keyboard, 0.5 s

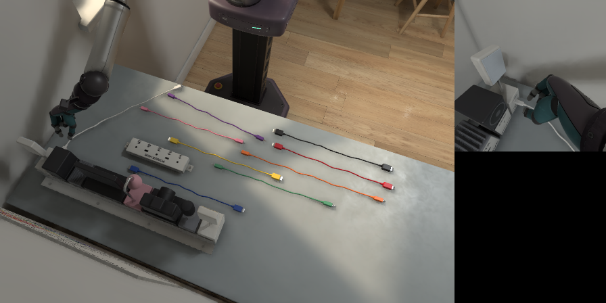R -550 915 494, -18 84 -52, -95 0 31, 7, tips 14 31 124, 16 63 126, 7 44 67, -10 41 59, -22 40 54. Base. Camera 1797, -1 90 43, 100 1 0

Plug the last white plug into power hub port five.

> d107 r6 w89 k11 q30 middle -1 0 4 ring 0 -1 3 little 0 0 3
